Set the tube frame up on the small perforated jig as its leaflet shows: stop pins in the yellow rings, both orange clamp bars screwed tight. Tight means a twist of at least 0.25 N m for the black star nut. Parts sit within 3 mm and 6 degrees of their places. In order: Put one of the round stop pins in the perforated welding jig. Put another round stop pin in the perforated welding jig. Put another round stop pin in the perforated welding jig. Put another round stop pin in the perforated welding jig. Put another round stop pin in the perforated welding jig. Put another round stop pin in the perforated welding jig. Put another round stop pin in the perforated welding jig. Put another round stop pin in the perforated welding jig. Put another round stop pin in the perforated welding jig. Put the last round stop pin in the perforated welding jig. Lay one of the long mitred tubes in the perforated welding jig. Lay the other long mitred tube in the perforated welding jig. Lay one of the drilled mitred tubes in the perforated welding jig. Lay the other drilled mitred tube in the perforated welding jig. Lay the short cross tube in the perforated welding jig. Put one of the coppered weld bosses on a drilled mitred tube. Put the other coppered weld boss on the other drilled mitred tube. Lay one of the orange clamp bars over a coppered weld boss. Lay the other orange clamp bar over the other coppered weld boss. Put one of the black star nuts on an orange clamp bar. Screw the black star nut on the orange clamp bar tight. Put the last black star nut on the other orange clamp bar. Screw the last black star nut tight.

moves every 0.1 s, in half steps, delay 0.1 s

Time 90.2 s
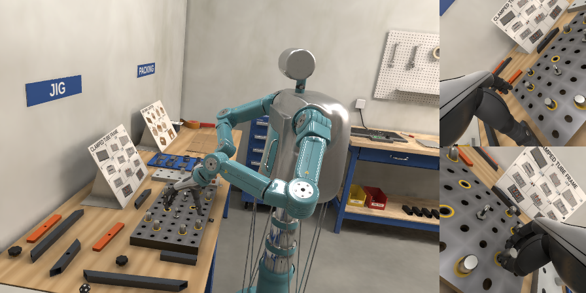C518 R492667610500600502401500511016t515531624i524562625m507562625e517599677 L483643509500600500596500472096t515512623i521394624m504394625e569604469

R500512500
R500510500
R500510500
R500508500
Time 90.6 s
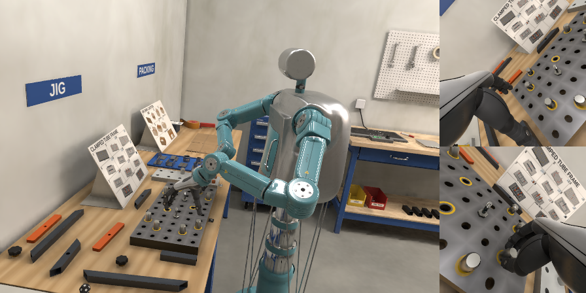C518 R492669610500600501401500511016t515531624i524562625m507562625e518600677 L483643509500600500596500472096t515512623i521394624m504394625e569604469

hold
hold
R500500500t502510497i499496499m499494498
Rt501505499i500498500m500497499
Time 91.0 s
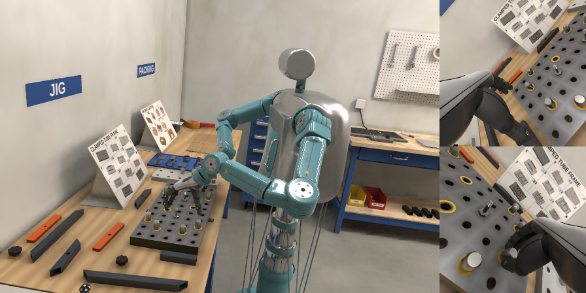C518 R492670610500600501401500511016t515531624i524562625m507562625e518600677 L483643509500600500596500472096t515512623i521394624m504394625e569604469

Rt500499500i500501500m500501500
hold
Rt500498500i500502500m500502500
Rt500498500i500502500m500502500
Rt500496500i500504500m500504500
Rt500495500i500506500m500506500
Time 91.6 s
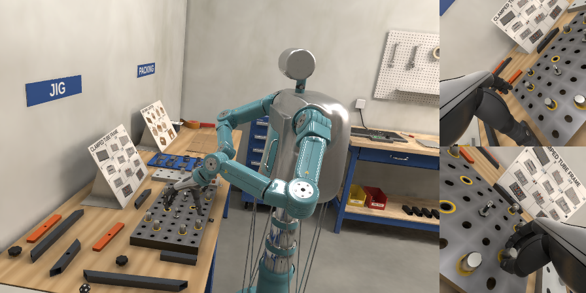C518 R492670610500600501401500511022t515528624i524565625m507565625e518600677 L483643509500600500596500472096t515512623i521394624m504394625e569604469

hold
Ri500504500
hold
R500480500t500499500m500501500
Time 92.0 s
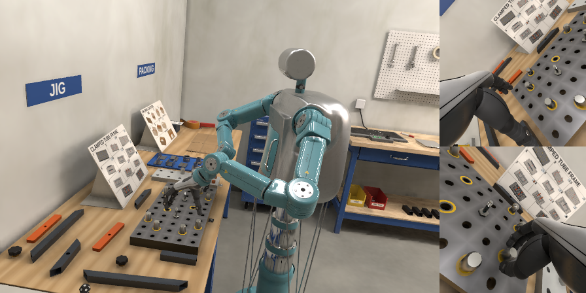C518 R492670610500600501401500511032t515523624i524571625m507571625e518600677 L483643509500600500596500472096t515512623i521394624m504394625e569604469

R500454500e489474505
R493446515
R484456536
R471474563
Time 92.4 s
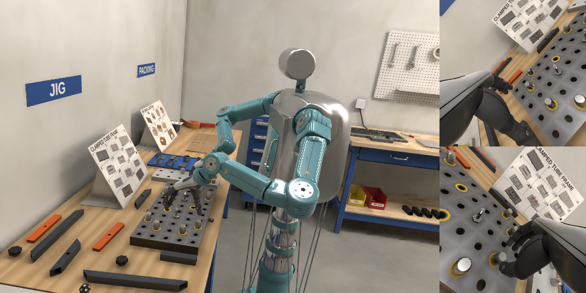C518 R491663611500600501401499511033t515523624i524571625m507571625e517596679 L483643509500600500596500472096t515512623i521394624m504394625e569604469

R462492584
R458502595e532466575
R456504599e537466572
R454504600e543472566
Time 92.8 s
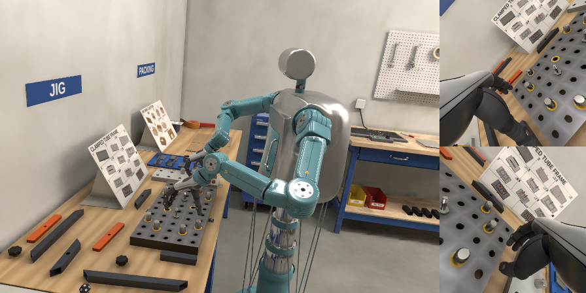C518 R483660630500600501401500511034t515523624i524571625m507571625e522590693 L483643510500600500596500472096t515512623i521394624m504394625e569604469

R455506602497500500500e542470558
R455506602
R457506601
R456504596
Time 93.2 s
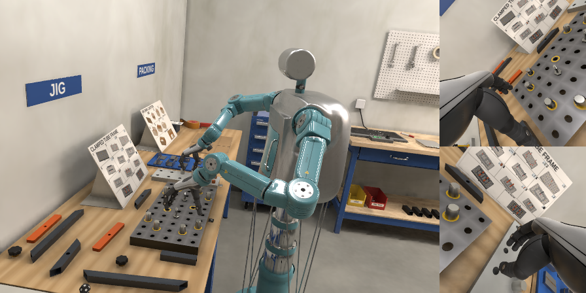C518 R473661651500600500401500511034t515523624i524571625m507571625e531583705 L483643509500600500596500472096t515512623i521394624m504394625e569604469

R460506591
R467522571
R478542545
R491552521e493516490
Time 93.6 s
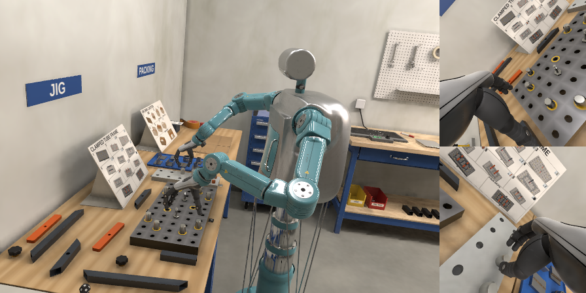C518 R465665668500600500401500511034t515523624i524571625m507571625e536581711 L483643509500600500596500472096t515512623i521394624m504394625e569604469

R497550507
R500532500
hold
hold
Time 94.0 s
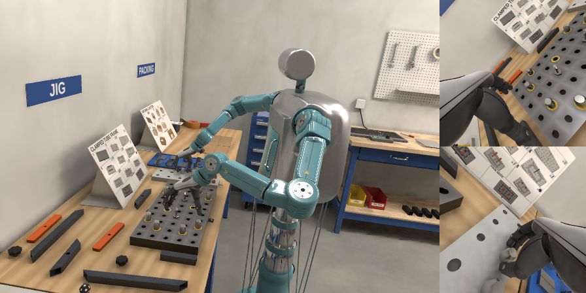C518 R465673670500600500401500511034t515523624i524571625m507571625e535585708 L483643509500600500596500472096t515512623i521394624m504394625e569604469

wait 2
Rt500503500i500497500m500496500
Rt500504500i500496500m500495500
Rm500495500
Rt500503500i500496500m500495500
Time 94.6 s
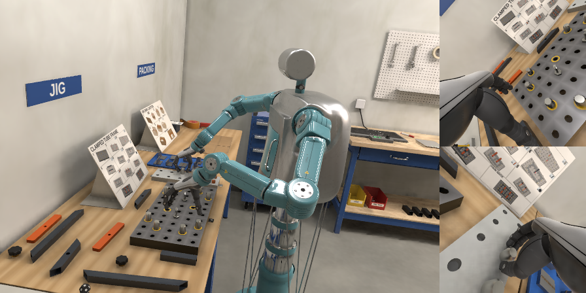C518 R465673670500600500401500511031t515524624i524570625m507569625e535585708 L483643509500600500596500472096t515512623i521394624m504394625e569604469

Rt500503500i500496500m500495500
Ri500496500m500495500
Rt500503500i500496500m499500500
Rt500501500i500496500
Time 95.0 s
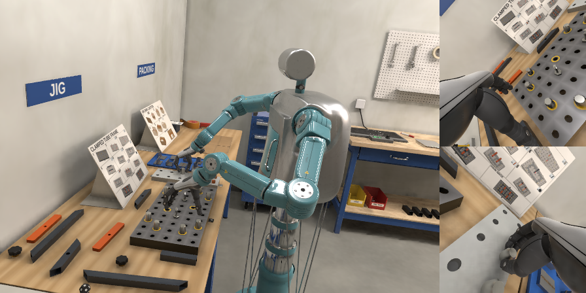C518 R465673670500600500401500511020t515528624i524564625m507563626e535585708 L483643509500600500596500472096t515512623i521394624m504394625e569604469

Rt500498500i500496500
Rt500502499i499499499m500497499
Rt500507499i499498499m501495499
Rt500506499i499499499m501496499
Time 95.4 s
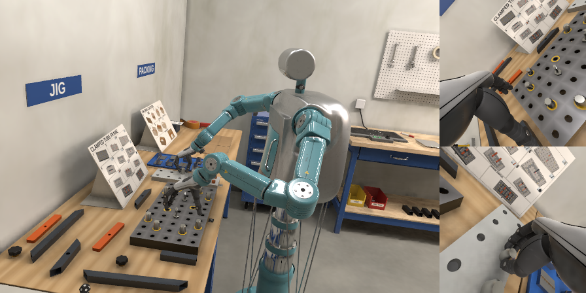C518 R465673670500600500401500511019t515528624i524562625m506563625e535585708 L483643509500600500596500472096t515512623i521394624m504394625e569604469

R500492500t500506499i499498499m500497499
R500466500t500507498i499497499
R500436500i499496499m500496498
R500410500i500496499
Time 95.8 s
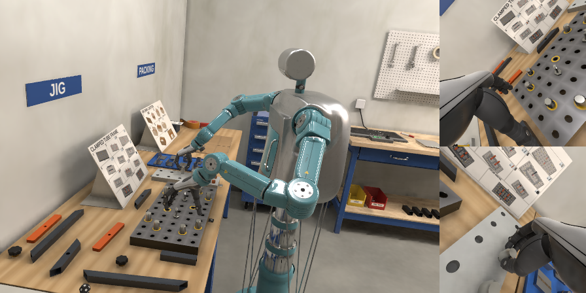C518 R465669670500600500401500511017t515530624i523562625m506562625e535584709 L482643509500600500596500472096t515512623i521394624m504394625e569604469

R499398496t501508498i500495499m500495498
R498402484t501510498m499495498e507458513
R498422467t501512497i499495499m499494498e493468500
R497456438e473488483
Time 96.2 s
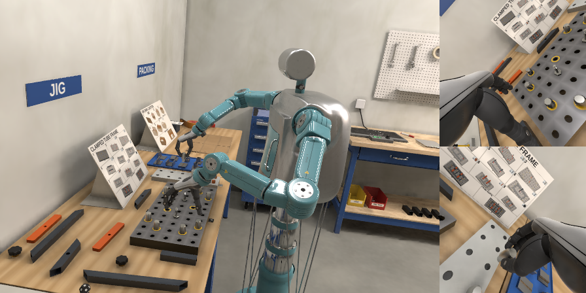C518 R465648668500600500401500511017t515530624i524562625m506562625e538575713 L483643509500600500596500472096t515512623i521394624m504394625e569604469

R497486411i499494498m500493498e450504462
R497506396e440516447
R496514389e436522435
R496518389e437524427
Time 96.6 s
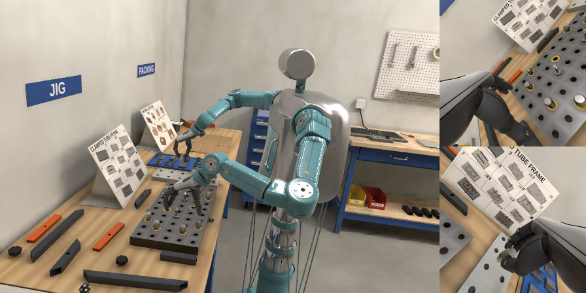C518 R464646652500600500401500511016t515530624i524561625m506561625e529575706 L483643509500600500596500472096t515512623i521394624m504394625e569604469

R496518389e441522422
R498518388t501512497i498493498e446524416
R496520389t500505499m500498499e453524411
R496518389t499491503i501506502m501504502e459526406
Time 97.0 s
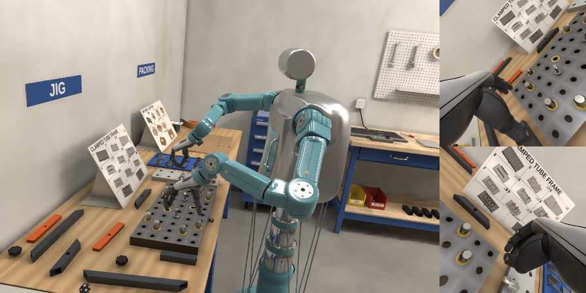C518 R463650625500600500401500511000t516541621i523555623m506555623e517580690 L483643509500600500596500472096t515512623i521394624m504394625e569604469

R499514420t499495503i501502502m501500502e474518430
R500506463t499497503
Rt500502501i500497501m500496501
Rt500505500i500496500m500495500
